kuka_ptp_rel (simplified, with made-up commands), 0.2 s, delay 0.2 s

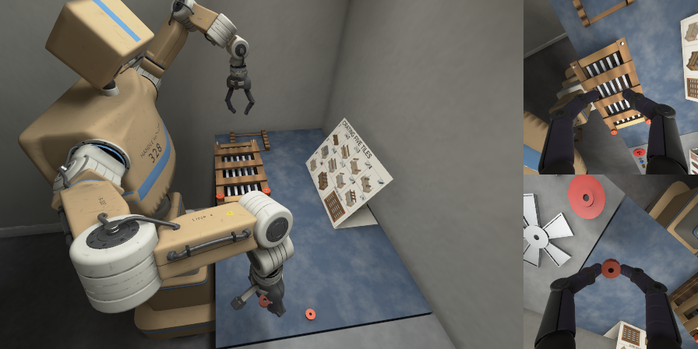R joints 123 58 -127 90 -81 17 -4, 384 -472 205, 0 1 -100, -53 85 0, 22, tips 0 -20 146, 0 20 146. L joints 141 20 -121 99 -72 44 -36, 380 207 350, 0 0 -100, 94 -34 0, 34, tips 0 26 146, 0 -25 146. Torso joints 541. Base. Camera 332 -691 821, 12 73 -68, 99 -14 2

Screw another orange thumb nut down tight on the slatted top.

R: PTP_REL {A1 0.00, A2 -0.04, A3 0.03, A4 0.04, A5 -0.02, A6 0.00, A7 0.07}
R: GRIP(8.1)
L: PTP_REL {A1 0.00, A2 0.06, A3 -0.04, A4 0.01, A5 0.01, A6 -0.02, A7 -0.05}
SET_base({forward 1.0, left 2.6, turn_left 3.07})
